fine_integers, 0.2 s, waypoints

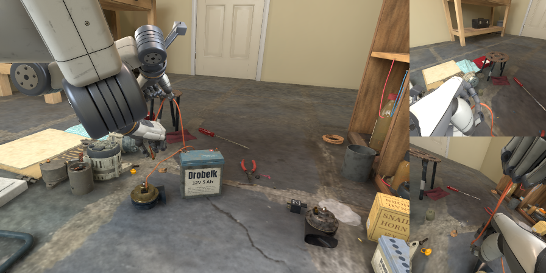R 280 182 124, 13 29 -95, 98 13 17, 6, tips 15 31 125, 16 62 126, 6 44 75, -10 40 66, -21 39 59. L 331 189 276, 54 22 -81, 37 -93 -1, 0, tips 18 -37 106, 20 -51 107, 7 -45 63, -10 -43 56, -22 -42 51. Camera 116 -474 441, 43 83 -37, 89 -44 4
28045,18247,12425,-19550,-22937,-4661,640,1531,3123,12458,1590,6162,12556,640,4365,7459,-995,4014,6645,-2093,3918,5934,33090,18869,27570,-28271,-5408,-9125,0,1797,-3747,10589,1989,-5081,10739,666,-4482,6267,-1022,-4283,5567,-2193,-4187,5067

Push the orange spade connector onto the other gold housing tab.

27967,18492,12442,-19271,-22745,-4987,625,1521,3136,12457,1582,6150,12555,638,4363,7466,-1000,4019,6665,-2142,3916,5892,33089,18873,27575,-28271,-5410,-9125,31,1886,-4348,10271,2055,-4534,10416,667,-4460,6329,-1020,-4259,5575,-2138,-4142,5064
